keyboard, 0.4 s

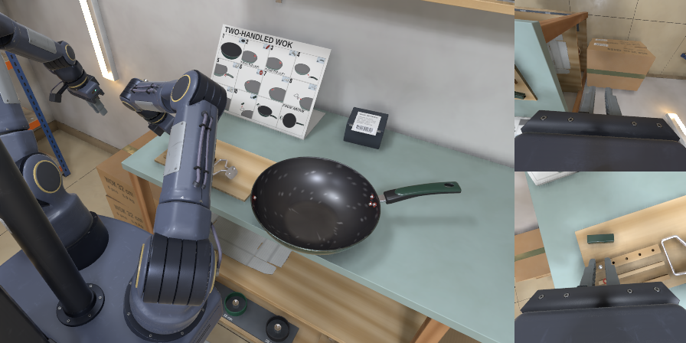R -245 691 930, 34 87 35, 72 0 -70, 16. L -513 644 1010, 17 95 26, -85 0 53, 18. Base. Camera 746, 0 67 74, 100 0 0

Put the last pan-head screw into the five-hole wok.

R> a3 f13 s1
